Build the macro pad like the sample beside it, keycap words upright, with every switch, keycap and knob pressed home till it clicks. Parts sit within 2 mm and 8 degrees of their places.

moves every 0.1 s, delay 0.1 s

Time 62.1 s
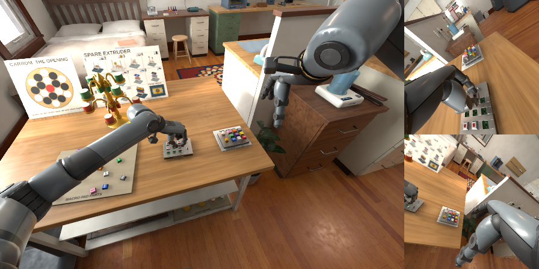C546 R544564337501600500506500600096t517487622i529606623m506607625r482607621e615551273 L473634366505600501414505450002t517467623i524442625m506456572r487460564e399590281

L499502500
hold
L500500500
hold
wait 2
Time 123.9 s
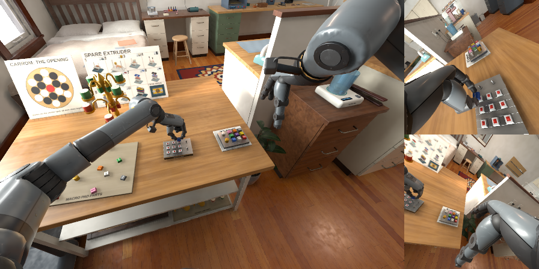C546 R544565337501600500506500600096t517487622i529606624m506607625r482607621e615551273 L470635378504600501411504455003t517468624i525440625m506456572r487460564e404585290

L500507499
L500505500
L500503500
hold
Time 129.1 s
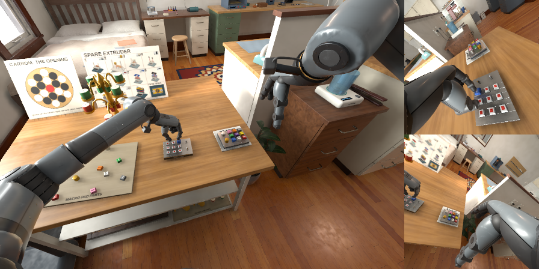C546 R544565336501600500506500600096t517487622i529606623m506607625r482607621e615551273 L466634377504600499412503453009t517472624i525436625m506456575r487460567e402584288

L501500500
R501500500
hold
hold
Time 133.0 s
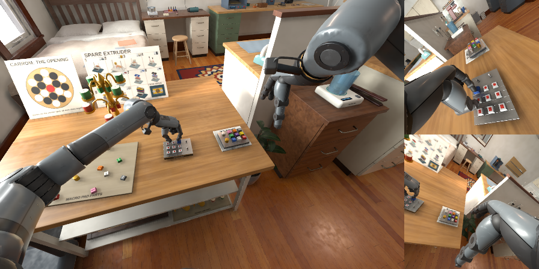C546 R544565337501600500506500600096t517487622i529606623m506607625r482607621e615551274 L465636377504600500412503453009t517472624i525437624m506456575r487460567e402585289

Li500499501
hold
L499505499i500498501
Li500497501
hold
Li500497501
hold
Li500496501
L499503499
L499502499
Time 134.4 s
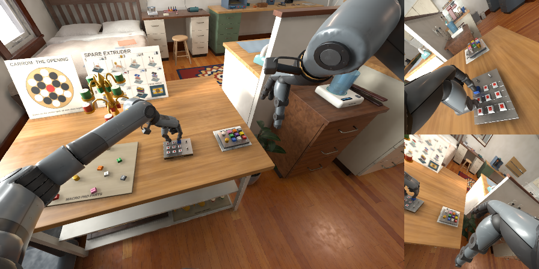C546 R544565337501600500506500600096t517487622i529606623m506607625r482607621e615551273 L465635377504600499412503453010t517472624i525433626m506456575r487460567e402585288

Li500502499
Li500502499
hold
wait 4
L503501500
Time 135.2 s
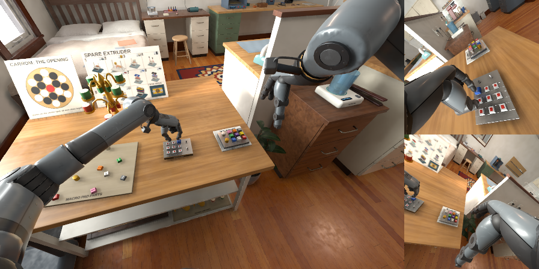C546 R544565337501600500506500600096t517487622i529606623m506607625r482607621e615551273 L465634377504600499412503453009t517472624i525436625m506456575r487460567e402585288

L506503501
L504504501
L501505500
L500506499
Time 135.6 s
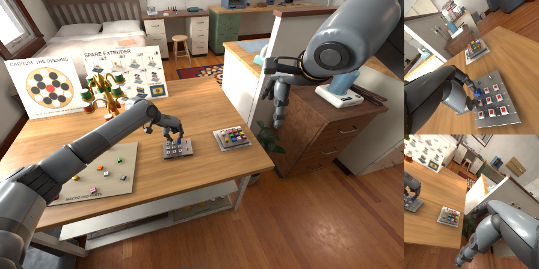C546 R544565337501600500506500600096t517487622i529606623m506607625r482607621e615551273 L467636377504600499412503453009t517472624i525436625m506456575r487460567e403585289

L500505499
L500505499
hold
hold
L499505499
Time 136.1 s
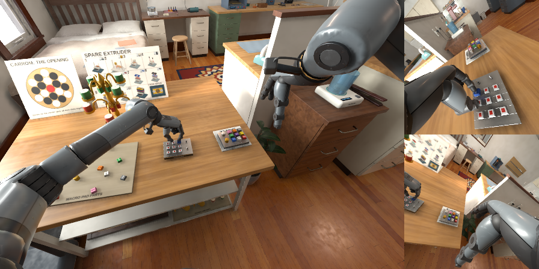C546 R544565337501600500506500600096t517487622i529606623m506607625r482607621e615551274 L467636377504600500412504453009t517472624i525437624m506456575r487460567e403586289

hold
Li500498501
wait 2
L499503499
L499501499
L499500499i500498501
L500498499i500498501
L500496500
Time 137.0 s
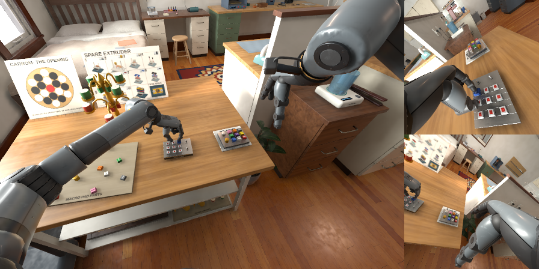C546 R544565337501600500506500600096t517487622i529606623m506607625r482607621e615551273 L467636377504600499412503453009t517472624i525435625m506456575r487460567e403585289

L500494500i500500499
Li500501499
hold
Li500501500
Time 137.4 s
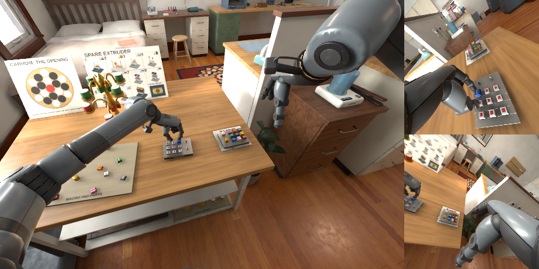C546 R544565337501600500506500600096t517487622i529606623m506607625r482607621e615551273 L467634377504600499412503453009t517472624i525436625m506456575r487460567e402585289

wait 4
L497501500
L495503499
L496504499
L498505499
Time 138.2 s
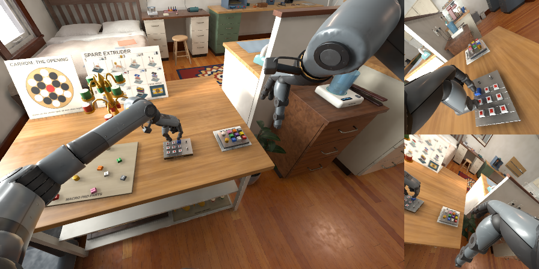C546 R544565337501600500506500600096t517487622i529606624m506607625r482607621e615551273 L466635377504600499412503453009t517472624i525436625m506456575r487460567e402585288

L500506500
L500505500
L500505500
L499505500499500500500
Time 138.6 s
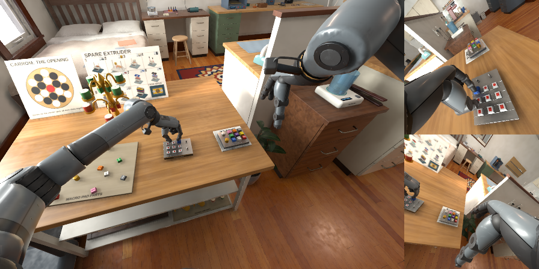C546 R544565337501600500506500600096t517487622i529606623m506607625r482607621e615551274 L465636377504600500412503453008t517472624i525437625m506456575r487460567e402586289

Li500498501
L499505499i500497501
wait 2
L500503499i500497501
L500501499i500496501e498497501
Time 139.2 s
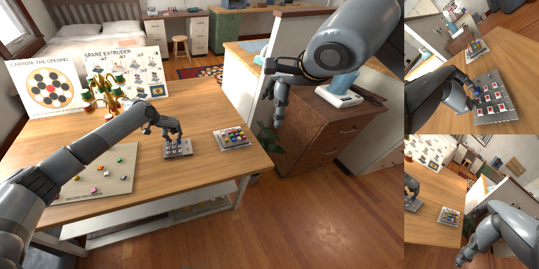C546 R544565337501600500506500600096t517487622i529606624m506607625r482607621e615551274 L465636377505600500412504453009t517472624i525437625m506456575r487460567e402586288

L500499500
L500498500
L500495500
L500494500i500501500
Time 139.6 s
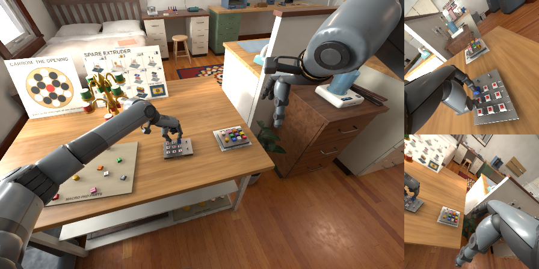C546 R544564337501600500506500600096t517487622i529606623m506607625r482607621e615551273 L465636377504600499412503453010t517472624i525434626m506456575r487460567e401584288

Li500502500
L500499500i500502499
hold
hold
hold
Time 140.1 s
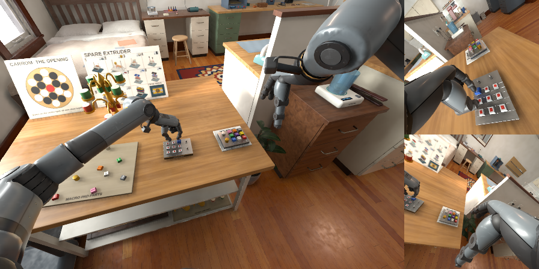C546 R544564337501600500506500600096t517487622i529606624m506607625r482607621e615551273 L465634377504600499412503453009t517472624i525436625m506456575r487460567e401584289

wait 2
L502501500
L505503500
L504504500
L501505500
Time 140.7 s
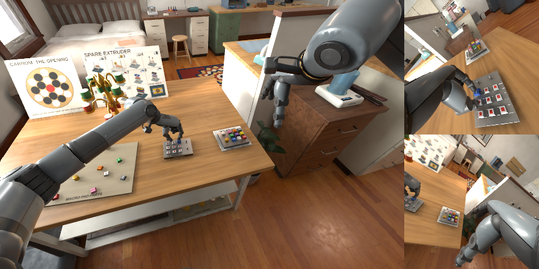C546 R544564337501600500506500600096t517487622i529606623m506607625r482607621e615551273 L467635377504600499412503453009t517472624i525436625m506456575r487460567e402585289

L500506500
L500505500
hold
L499505500i500499501
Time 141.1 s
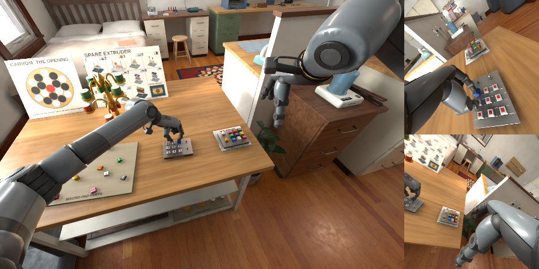C546 R544564337501600500506500600096t517487622i529606624m506607625r482607621e615551274 L467636377504600499412504453009t517472624i525437624m506456575r487460567e403585289

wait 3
L499503500i500498501
L499501500
L499499500i500498501
L500497500500500501500
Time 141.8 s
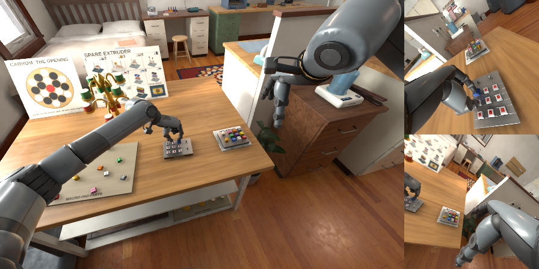C546 R544564337501600500506500600096t517487622i529606623m506607625r482607621e615551274 L467636377504600499412503453009t517472624i525436625m506456575r487460567e402585289

L500495500i500498500
L500495500i500500499
L500496500i500501499
hold
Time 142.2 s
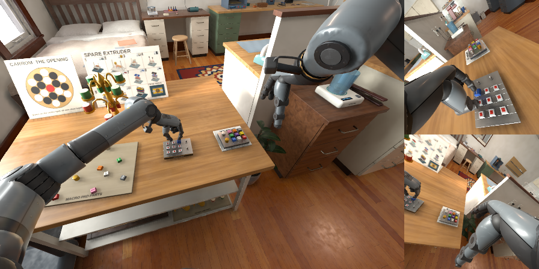C546 R544564337501600500506500600096t517487622i529606623m506607625r482607621e615551273 L467634377504600499412503453010t517472624i525435625m506456575r487460567e402584289

hold
hold
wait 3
L500497500
L499494499
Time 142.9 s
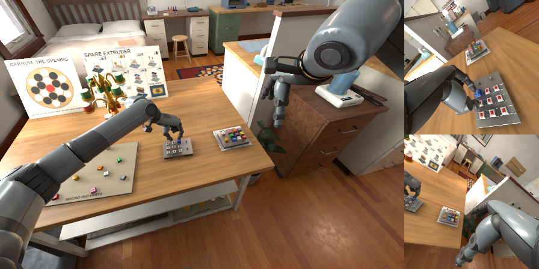C546 R544564337501600500506500600096t517487622i529606624m506607625r482607621e615551273 L467634377504600499412503453009t517472624i525436625m506456575r487460567e402584289

L493488494500499500500
L484484487500497500500
L472485478500496500500
L463489470500495500500
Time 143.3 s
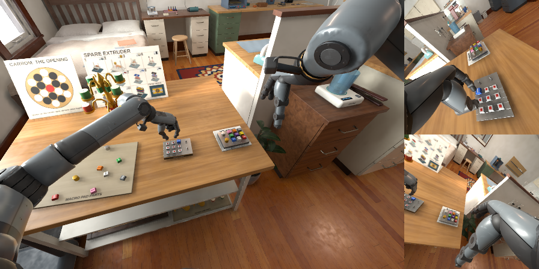C546 R544564337501600500506500600096t517487622i529606624m506607625r482607621e615551273 L460628371503600499413503450009t517472624i525436625m506456575r487460567e394582283

L459494467500494499500
L458497467500494499500e466482458
L458499467500494500500
L459501467500494500500
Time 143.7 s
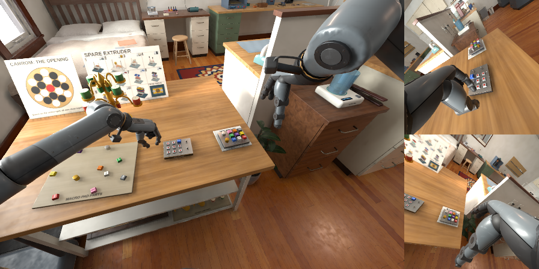C546 R544564337501600500506500600096t517487622i529606624m506607625r482607621e615551273 L442626357504600501418504442009t517472624i525436625m506456575r487460567e379574264

L459502467500494500500
L458503467500494500500
L458504466499494500500
L459505466499494500500e491456465
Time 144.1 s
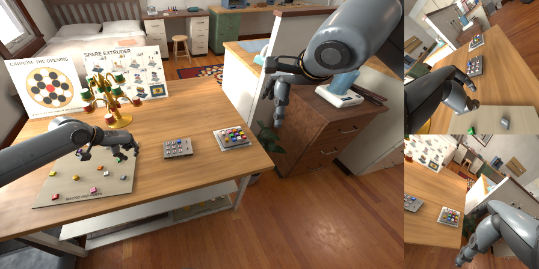C546 R544564337501600500506500600096t517487622i529606623m506607625r482607621e615551273 L424627342504600502424504435009t517472624i525436625m506456575r487460567e372559246

Re500500501 L462506469500494500500e496458472
Re500499500 L465508471499495500500e499481470
L465509470499495500500e499505463
L460511468500494501500e502514457
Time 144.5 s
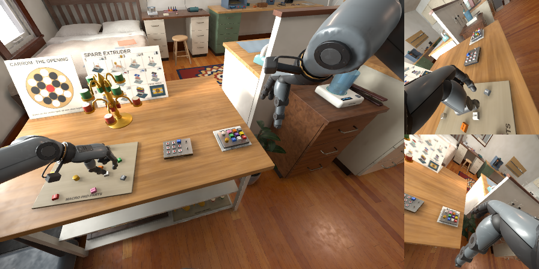C546 R544565337501600500506500600096t517487622i529606623m506607625r482607621e615551273 L408630329505600502430505429009t517472624i525436625m506456575r487460567e370551231

L463514471500495501500e504514464
L472516477499496500500e504512475
L484516486e502505489
L494514495499499501500e500502498
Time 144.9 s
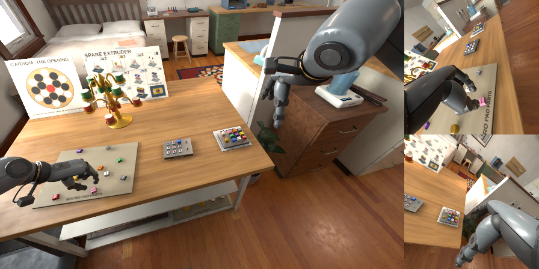C546 R544564337501600500506500600096t517487622i529606624m506607625r482607621e615551274 L396637319505600503434505425009t517472624i525436625m506456575r487460567e372556220

L499509500
L500504500
hold
hold
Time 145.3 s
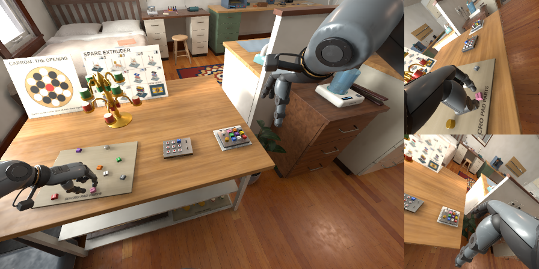C546 R544563337501600500506500600096t517487622i529606624m506607625r482607621e615550274 L395638319504600502434504425009t517472624i525436625m506456575r487460567e372555220

hold
hold
L503503501
L504507501501501500500
L503508501
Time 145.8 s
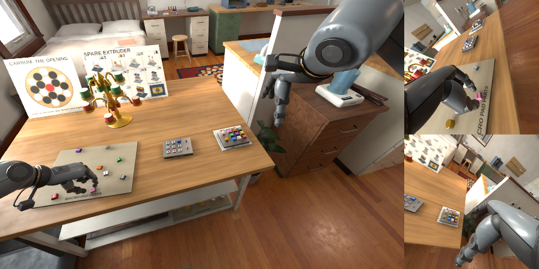C546 R544563337501600500506500600096t517487622i529606623m506607625r482607621e615550274 L396639319504600502434504425009t517472624i525436625m506456575r487460567e372555221

L501508500
L500505500
L500502500
hold
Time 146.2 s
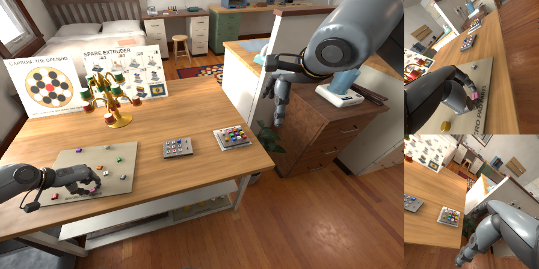C546 R544563337501600500506500600096t517487622i529606624m506607625r482607621e615550274 L397642319504600503434505425009t517472624i525436625m506456575r487460567e372556221

hold
L500499500t500497500i500502500
Lt500494500i500504500
L500499500i500504500
Lt500495500i500505500
Lt500499500i500501500
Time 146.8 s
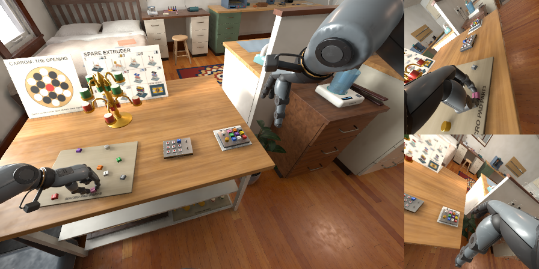C546 R544563337501600500506500600096t517487622i529606624m506607625r482607621e615550274 L397641319504600503434505425003t517467624i525439625m506456575r487460567e372556221

Lt501498499i500502499m500500499r500500499
Lm500500498r500500498
L500499500t501496499i500504499
L500496500t500496499m500500498
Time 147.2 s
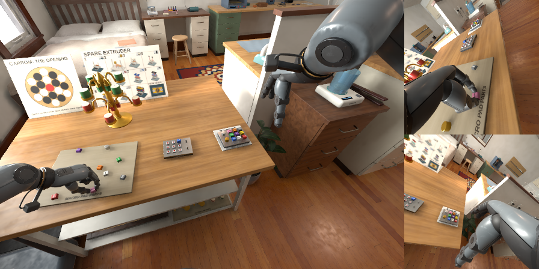C546 R544563337501600500506500600096t517487622i529606623m506607625r482607621e615550274 L397641319504600503434505425003t517467624i525439625m506456573r487460565e372556221

L501493500r500500499
L506488503500501500500
L512484508500502500500
L524483515500504500500e497486518
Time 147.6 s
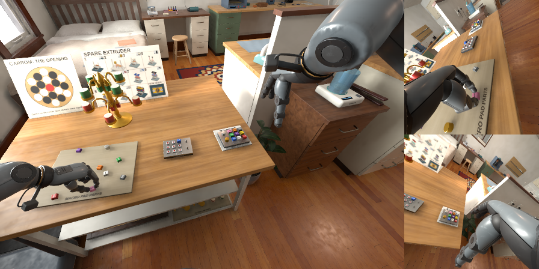C546 R544563337501600500506500600096t517487622i529606624m506607625r482607621e615550274 L398637320504600503433505426002t516466624i525440625m506456572r487460564e372555222

L534484522500505500500
L541487525500506500500
L543490526500506500500
L542491525500506500500
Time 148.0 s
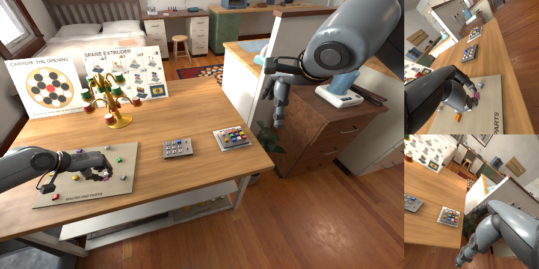C546 R544564337501600500506500600096t517487622i529606624m506607625r482607621e615551273 L414632330504600502427504431002t516466624i525440625m506456572r487460564e371549237

Re501500500 L543493525500506499500e502534526
L545495526500506499500e505549526
L546496527501506499500
L546496528501506500500
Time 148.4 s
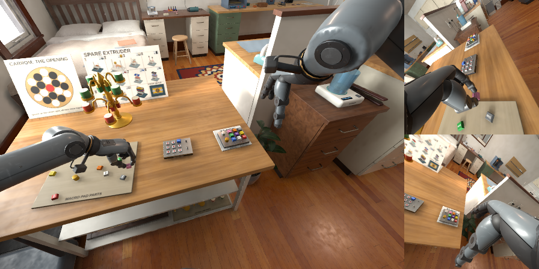C546 R544564337501600500506500600096t517487622i529606624m506607625r482607621e615550273 L432629341504600501422504438002t516466624i525440625m506456572r487460564e373565251

L547497528501507500500
L547497528501507500500
L547499527500506500500
L545501526500506499500
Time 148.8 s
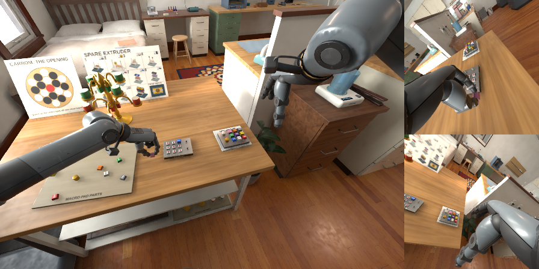C546 R544564337501600500506500600096t517487622i529606624m506607625r482607621e615550273 L453628353504600501416504446002t516466624i525440625m506456572r487460564e383578269

L545503526501506499500
L538507522501506500500
L529510517501504500500
L516512509501502500500
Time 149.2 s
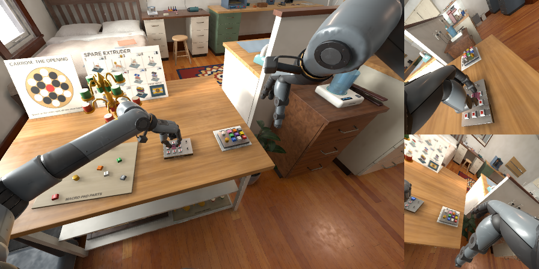C546 R544564337501600500506500600096t517487622i529606624m506607625r482607621e615550273 L470630364504600500411504454002t516466624i525440625m506456572r487460564e395584283

L505511503
L500507500
hold
hold
